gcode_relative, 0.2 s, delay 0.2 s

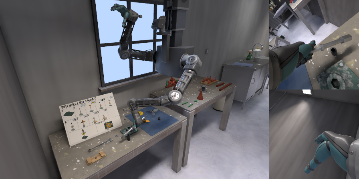R 566 4 935, 70 42 -58, 56 18 81, 96, tips 15 -12 123, 21 106 124, 4 106 125, -13 107 122. L 505 64 75, -4 -20 -98, -5 -98 21, 0, tips 54 -100 78, 23 -46 57, 5 -44 53, -12 -42 47. Base. Camera 1126 895 851, -55 -74 -37, -79 61 -3

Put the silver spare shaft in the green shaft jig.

T2 G91 G1 X2.8 Y-2.6 Z8.0 A0.9 B2.9 C-7.3 S0.0
